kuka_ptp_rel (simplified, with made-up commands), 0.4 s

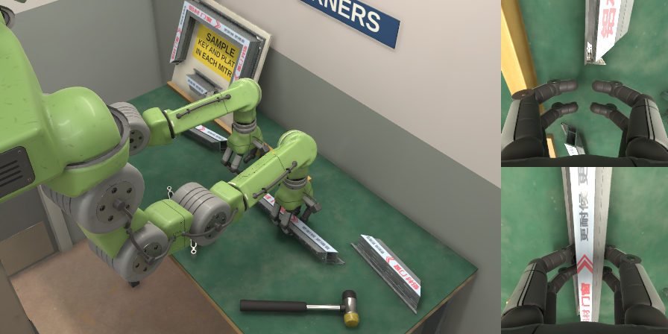R joints -9 12 46 33 144 110 -27, 580 -122 24, 0 0 -100, -100 0 0, 14, tips 18 -14 146, 18 16 146, -18 16 146, -18 -15 146. L joints -11 23 30 42 39 -117 50, 602 94 44, 0 0 -100, -100 0 0, 18, tips 18 17 131, 18 -16 131, -18 -17 130, -18 17 130. Torso joints 795. Base. Camera -118 -808 1119, 47 57 -68, 77 -63 0

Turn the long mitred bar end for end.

R: PTP_REL {A1 -0.01, A2 -0.01, A3 0.09, A4 -0.01, A5 -0.06, A6 0.11, A7 -0.04}
R: GRIP(0.0)
L: PTP_REL {A1 0.10, A2 -1.20, A3 1.98, A4 0.92, A5 1.45, A6 -2.58, A7 1.34}
L: GRIP(17.8)
